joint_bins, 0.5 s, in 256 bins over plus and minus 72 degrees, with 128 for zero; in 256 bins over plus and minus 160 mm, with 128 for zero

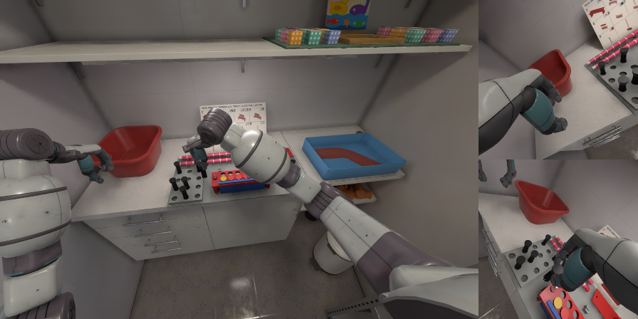R joints 56 19 -49 112 35 -91 32, 626 80 1087, 0 1 -100, 87 50 0, 22, tips 21 34 153, 30 79 155, 5 75 154. L joints 29 29 15 113 33 -102 -2, 616 459 1091, -1 0 -100, -100 1 1, 43, tips 21 -26 153, 30 -89 155, 6 -90 154. Torso joints 565. Base. Head -8 42. Camera 116 -12 1552, 74 -10 -67, -14 -99 0

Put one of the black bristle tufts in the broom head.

125 134 133 126 117 123 142 14 128 132 126 128 126 126 129 127 127 128 128 128 128 128 128 128 92 128 128 128 128 128 128 128 128 128 128 128 128 128 128 128
